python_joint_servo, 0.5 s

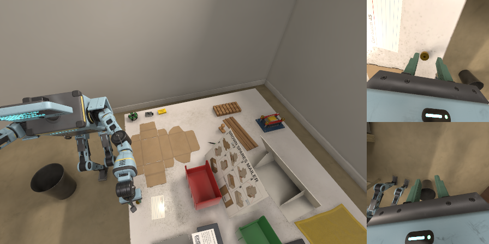R joints 144 29 -105 46 -74 97 164, 680 -338 153, 1 0 -100, 52 -85 0, 34. L joints 132 33 -100 33 98 -90 3, 690 434 48, 0 0 -100, 4 -100 0, 44. Torso joints 267. Base. Camera 1061 680 1107, -65 11 -75, 20 98 -3
right.servo_j([2.521, 0.511, -1.836, 0.795, -1.298, 1.695, 2.855])
right.gripper.move(0.034)
left.servo_j([2.296, 0.568, -1.745, 0.582, 1.714, -1.578, 0.050])
left.gripper.move(0.044)
torso.move(0.267)
base.move(0.000, 0.000, 0.000)

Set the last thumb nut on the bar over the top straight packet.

left.servo_j([2.261, 0.623, -1.736, 0.668, 1.700, -1.537, 0.080])
left.gripper.move(0.036)
